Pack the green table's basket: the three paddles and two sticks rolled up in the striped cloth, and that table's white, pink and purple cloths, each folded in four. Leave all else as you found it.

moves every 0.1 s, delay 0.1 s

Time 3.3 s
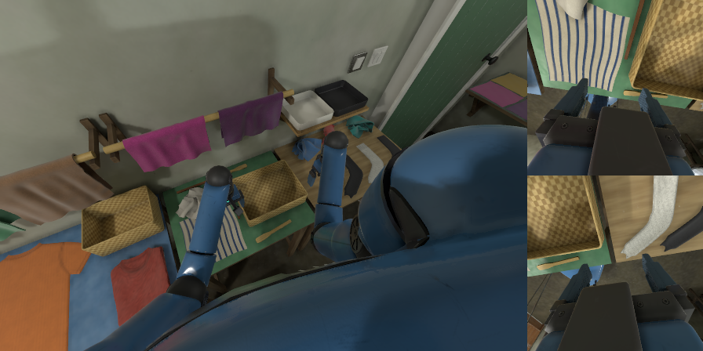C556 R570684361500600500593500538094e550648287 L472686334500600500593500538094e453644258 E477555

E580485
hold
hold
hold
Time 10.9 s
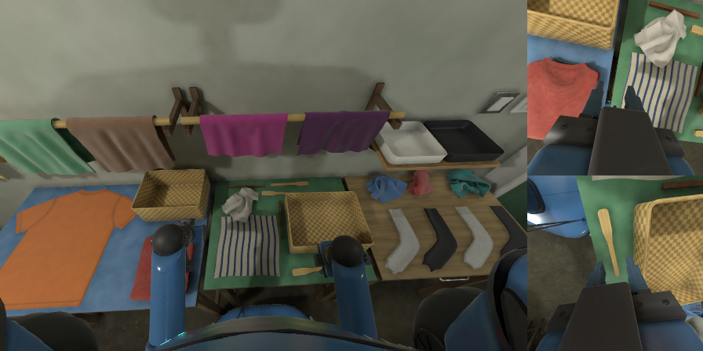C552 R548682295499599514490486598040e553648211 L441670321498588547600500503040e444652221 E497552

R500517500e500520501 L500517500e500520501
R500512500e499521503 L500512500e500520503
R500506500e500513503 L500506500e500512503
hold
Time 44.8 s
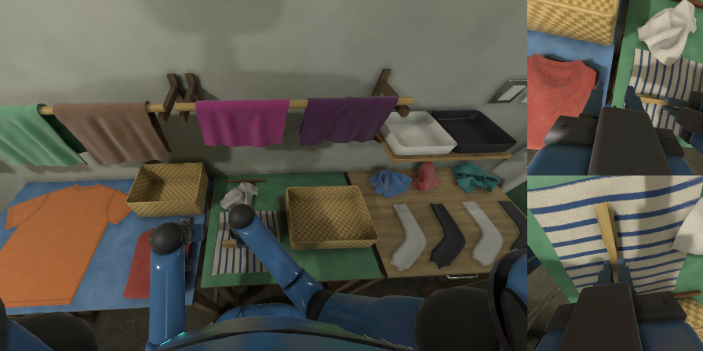C552 R483689318500600506497494600013e536651259 L441668321498588547600500503040e444652222 E497552

hold
hold
hold
hold
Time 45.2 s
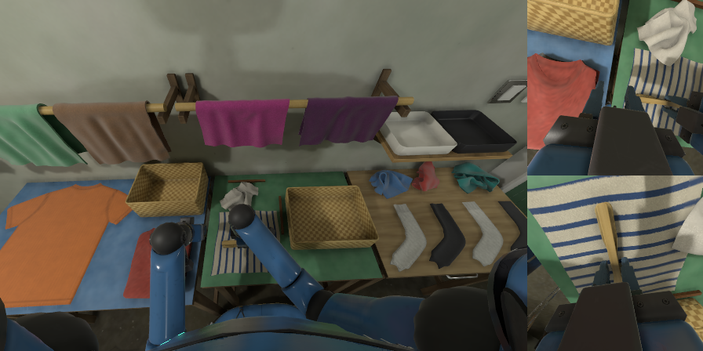C552 R483690318500600506497494600024e536651258 L441668321498588547600500503040e444652222 E497552

hold
hold
R500493500501501500500 L500500500500502501497
R501487500502501500500 L500500500500504502496
R501486501503502500500 L500500500500504502500
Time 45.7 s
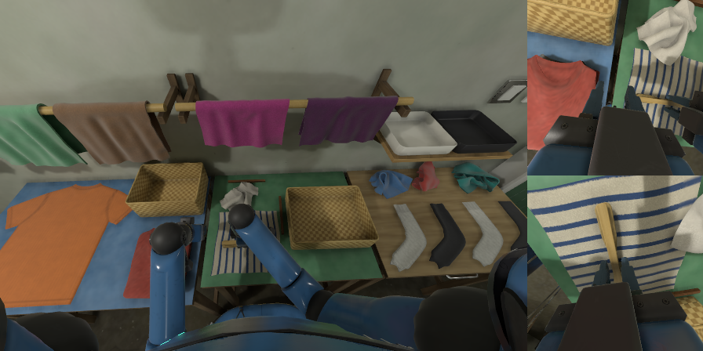C552 R483688318500600507498493600024e536651258 L441668321498588547600501501040e444652222 E497552

R502487501503503500500 L500500500500505502500
R504491502502504500500 L501500500499506503500
R507495504502506500500 L502500501499507504497
R510497506502509500500 L504500501499508504500
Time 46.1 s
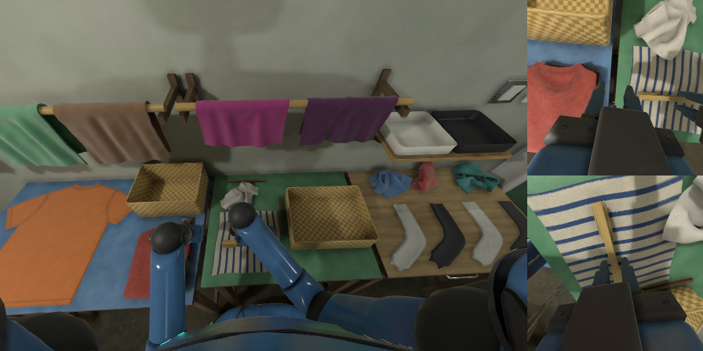C552 R484683319500599511503489599024e536651258 L441668322498588547600506493033e444652223 E497552

R513498508502512500500 L505500501499509504500
R517498510502514501500 L507501502499509505500
R519498511502515501500 L508501503498510505500
R519498512501516501500 L509501503498511505500
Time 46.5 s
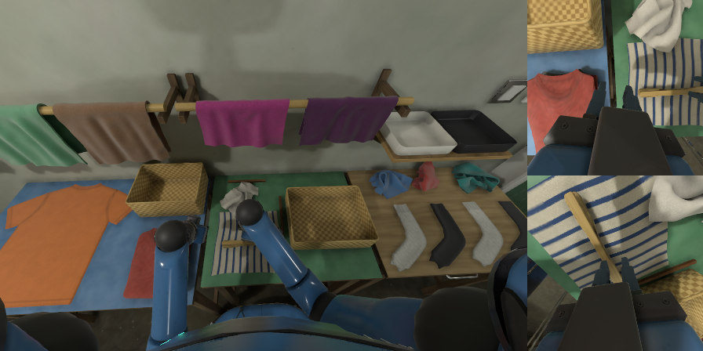C552 R490682322501599513519487597024e538652258 L443669322498589546597511481033e443653224 E497552

R520498514501517501500 L509501503498511505497
R519498514502518500500 L509501503498511505500
R518499513502518500500 L510501503498511506500
R516499512502516500500 L510501504498511506500
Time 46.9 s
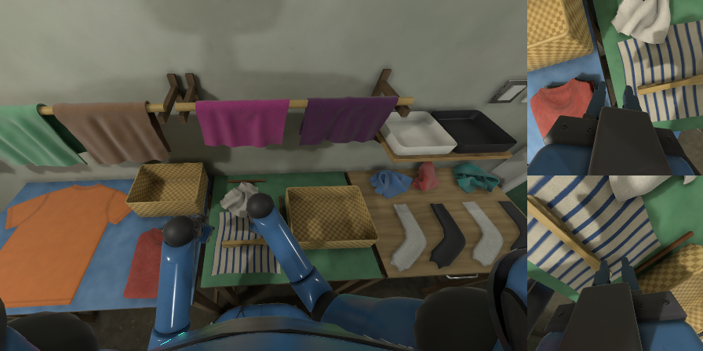C552 R499681328504599515547485587024e540652258 L447669324499590543591519462032e442653227 E497552

R513499512501516500500 L509501504497512505500
R510500511501516501500 L509502506497512505500
R509500510501515501497 L510502508498513505500
R508500510501515500500 L511502510498514505500
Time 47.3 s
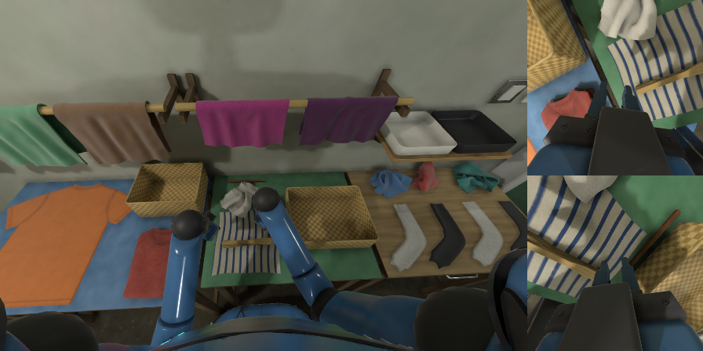C552 R505681333507599515567484572024e540651260 L452670326498592540580525445030e442653232 E497552

R507500510501515500500 L511502513497514506500
R506501510501515500500 L511503516497515506500
R506501511501516500500 L511503519497515505500
R506501511500516499500 L511503521497515505500
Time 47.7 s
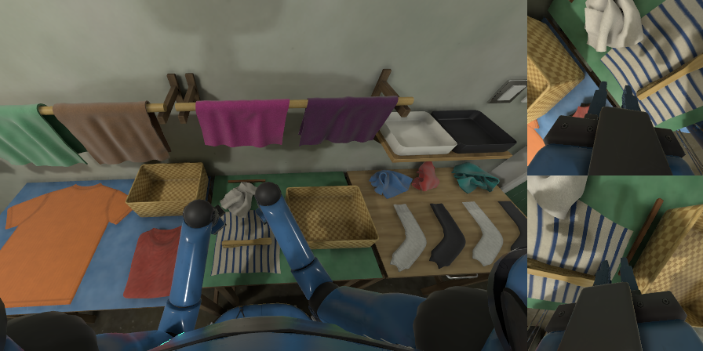C552 R508681337510598515581484557021e539651263 L456671331499593537565529430030e443654240 E497552

R506500510500515499500 L511503522497515506500
R505500509501514500500 L510503523497515505500
R505501508501513500500 L508503524497514504500
R505501508500512499500 L506503524497513504500
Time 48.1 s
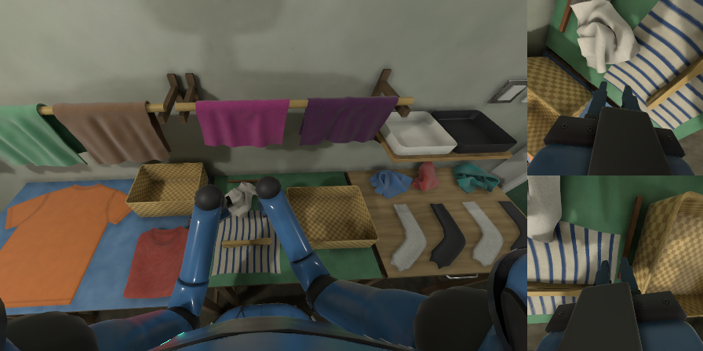C552 R510682341514598512592483536021e538649267 L461673341499595532545529415030e446653252 E497552

R505501508500511499500 L505504525498512504500
R505502507500509499500 L503505529498511503500
R504502506500508499500 L501505532497510503500
R504502506500508498500 L501505537497510503500
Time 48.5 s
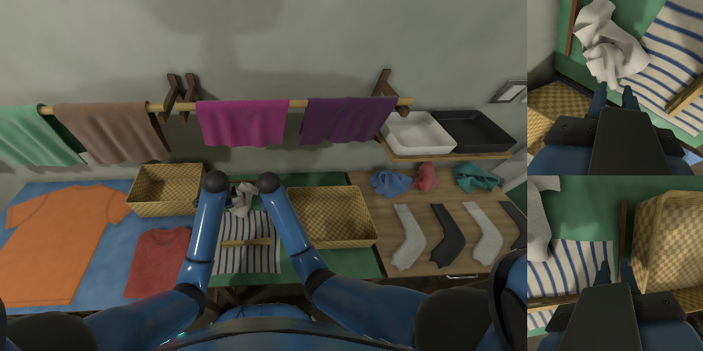C552 R513683345517598509596481519021e537648271 L464675355499596528524527407030e449650264 E497552

R505503506499508498500 L501506540497510502500
R505503506499507499500 L500507541498510502500
R504504505499507499500 L500508540498508502500
R503504504499505499500 L500507535498506501500
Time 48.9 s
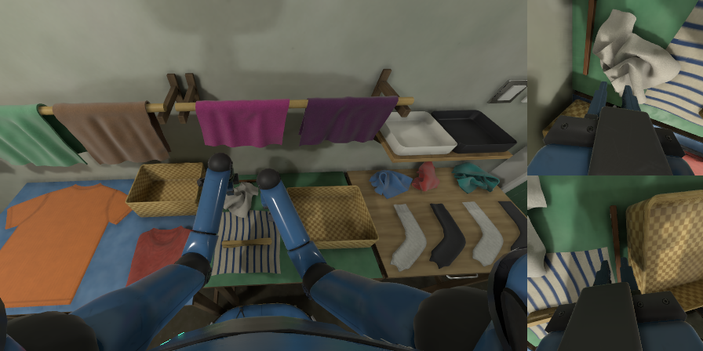C552 R515684348520598506598479507021e536647274 L464679372499597523508523403030e451643281 E497552

R502503503499504499500 L499507530498504501500
R502503502500503499500 L499509524498501500500
R502503501500502499500 L499511520498500500500
R501504500499502499500 L499512517499500500500
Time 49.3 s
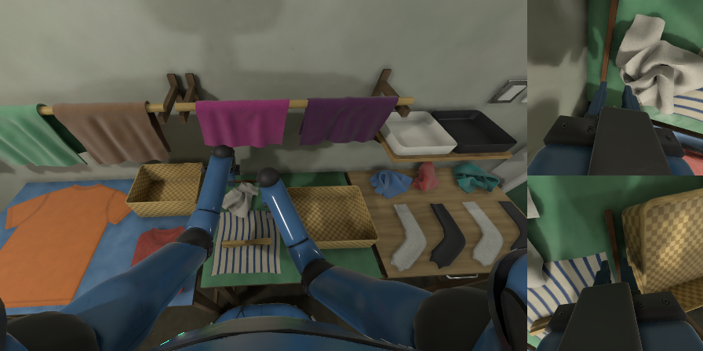C552 R516686349522597504597478502021e536646276 L464683385499598519503519402030e452634294 E497552

R501504500 L499512515499500500500
R501503501500501499500 L499510512
R501502500 L500507509499500500500
R500501500 L500504504
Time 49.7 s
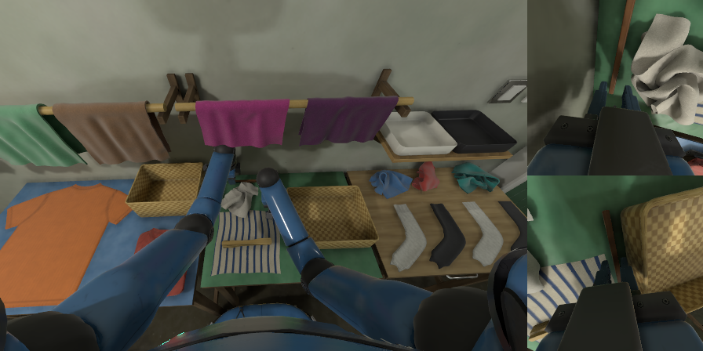C552 R517688350524597502597476500021e535646277 L464688391499599517503517401030e452627302 E497552

L500501501
hold
hold
R500501500 L500500500500500500497
R501503500 L500502500
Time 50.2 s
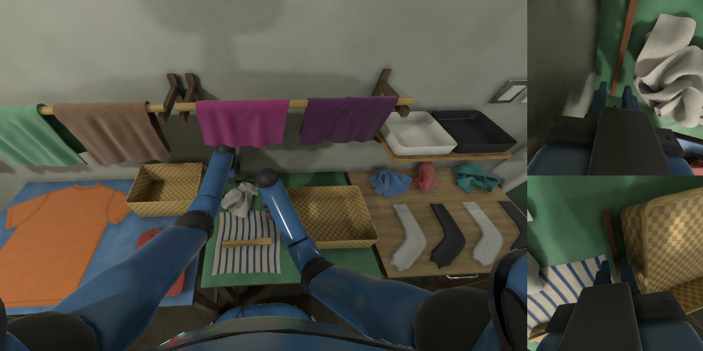C552 R517688350524597502597476500021e535646277 L464689392499599516503516401030e453626304 E497552

R502504499 L500504500
R501504499500501501500 L500504500
R501505500 L500504501500500500497
R501505500 L501504501
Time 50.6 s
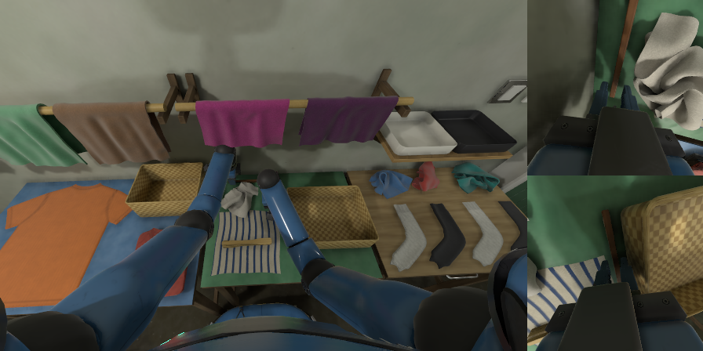C552 R517690349523597502597477499021e536646276 L463690392499599516503516401027e453625304 E497552

R501504500 L500504500499501500500
R501504499 L500504500
R502505499 L500504500
R502505500500500501500 L500504500
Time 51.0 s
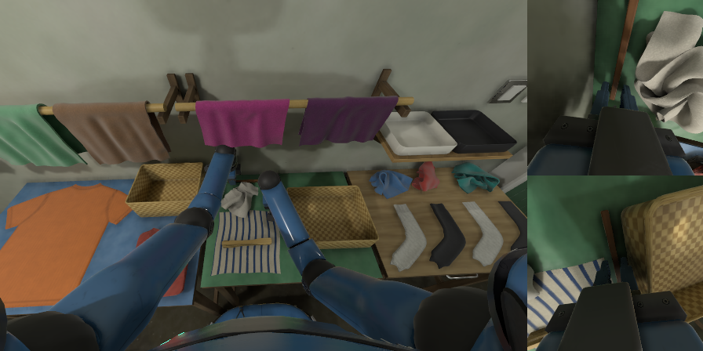C552 R517692350523597502597477499021e536646276 L464692393499599515502515401024e453624305 E497552

R501503500 L500503500500500499497
hold
hold
hold
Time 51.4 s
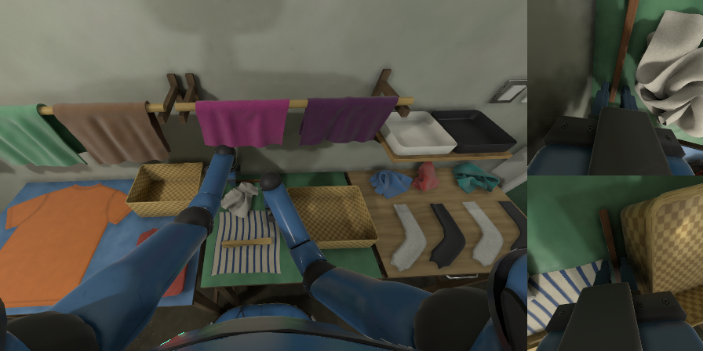C552 R518693349522598502598478499021e537646276 L464694393500599515503515401024e452624305 E497552

hold
hold
hold
R500500500500500500479 L500500500500500500479
hold
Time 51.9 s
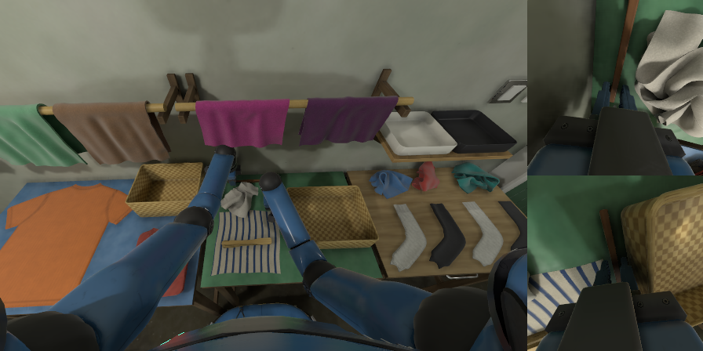C552 R518693349522598502598478499021e537646276 L464694393500599515502515401021e453624305 E497552

hold
hold
hold
hold
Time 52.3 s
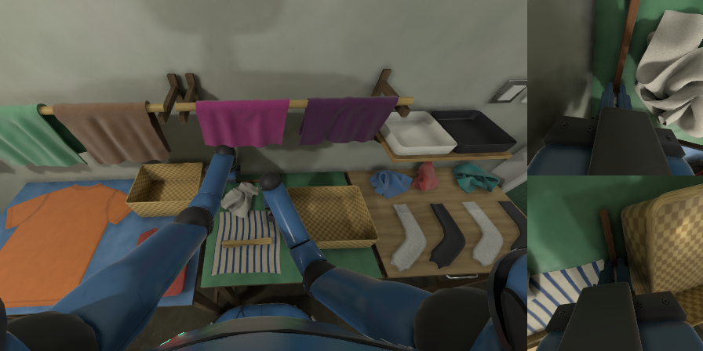C552 R518693350522598502598478499010e537646276 L464694393500599515503515401010e453624306 E497552

hold
hold
R499496499501499501500 L500497500500500501500
R498491499 L500495500
R496488499502498502500 L501494499
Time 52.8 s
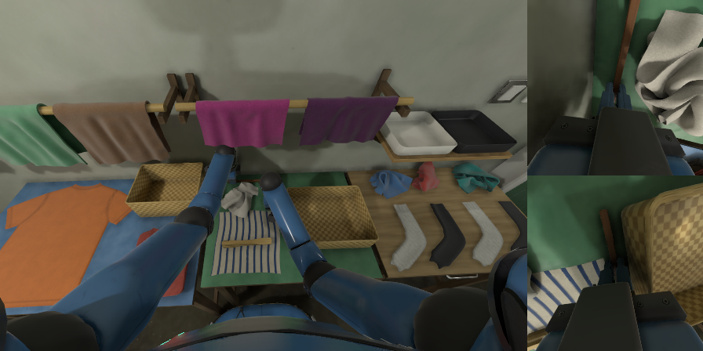C552 R518692349521598503598479500010e537647275 L464693393499599515502515401010e453624305 E497552

R495487498503498502500 L500493499
R494489495502496502500 L500493500501500500500
R492491493501493502500 L500494499
R490492490501489502500 L500494499501500500500
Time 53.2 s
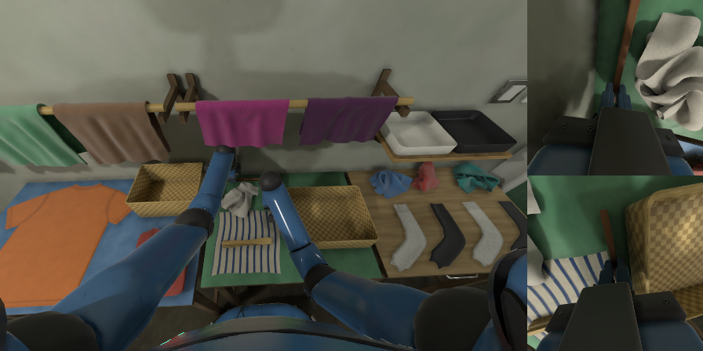C552 R515687348518598507598481503010e537647273 L464691393499599516502516401010e453625305 E497552

R488492486501486502500 L500493499502500500500
R486493483501483501500 L500493499502500500500
R486494483500482501500 L500494499502499500500
R487495483500483501500 L499495499502499500500
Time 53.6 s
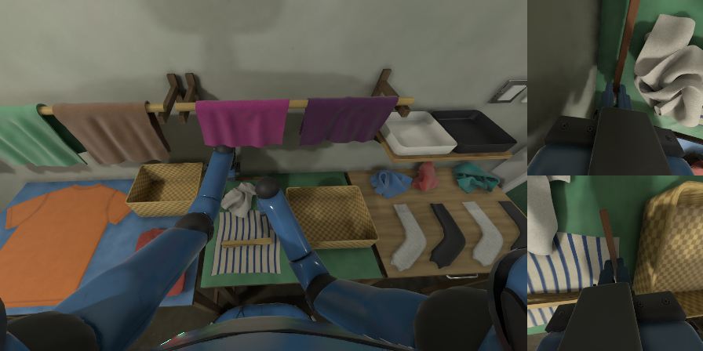C552 R509684342513598513595484527010e538649268 L464687392499598519503519402010e452627303 E497552

R487497484500483500500 L499495499502500500500
R488499485499484500500 L500495500
R489499487499485500500 L500496500501500500500
R490499488499485500500 L500497499
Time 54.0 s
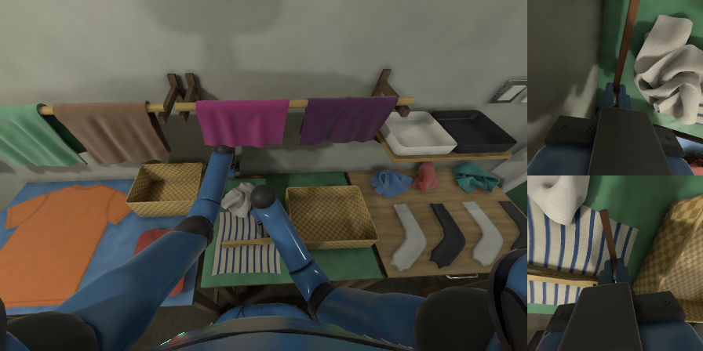C552 R504682335509598515585484550010e538651263 L463685392499598521503521402010e452629301 E497552

R490499488499485500500 L500497498501500500500
R490499488499485500500 L500496499
R489499488499484499500 L499496499501500500500
R490500488499484499500 L499496500
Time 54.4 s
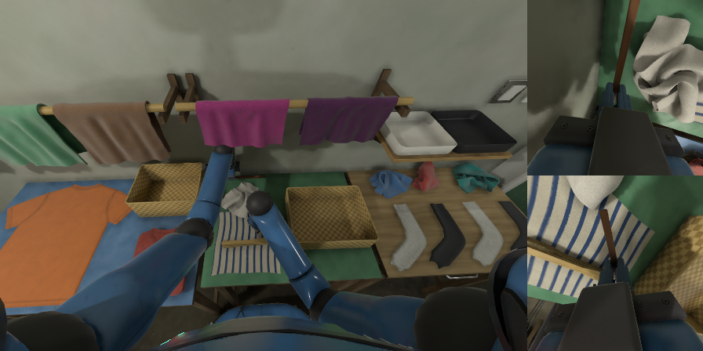C552 R499682330506599516571485569010e539651260 L463684392499597522503522403010e452630300 E497552

R491500488499485500500 L500497499
R491499488500485500500 L500497499501500500500
R490499489500485499500 L500497499
R490500489499485499500 L499497498501500501500
